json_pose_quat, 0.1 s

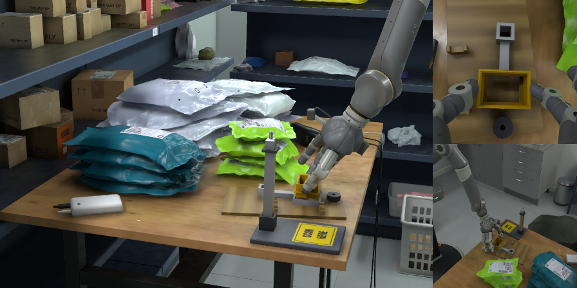R 585 264 63, 50 12 -86, 27 -96 3, 68, tips 0 -48 176, 30 95 176, 0 44 178, -30 95 176. Camera 57 1751 639, 45 -84 -30, -88 -47 1
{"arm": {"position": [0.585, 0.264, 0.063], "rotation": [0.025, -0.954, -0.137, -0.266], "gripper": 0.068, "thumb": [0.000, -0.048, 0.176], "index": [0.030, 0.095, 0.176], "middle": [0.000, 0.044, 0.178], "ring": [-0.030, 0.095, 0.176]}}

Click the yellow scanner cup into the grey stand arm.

{"arm": {"position": [0.585, 0.264, 0.054], "rotation": [0.025, -0.954, -0.138, -0.265], "gripper": 0.053, "thumb": [0.000, -0.022, 0.171], "middle": [0.000, 0.005, 0.167], "ring": [-0.030, 0.094, 0.177]}}
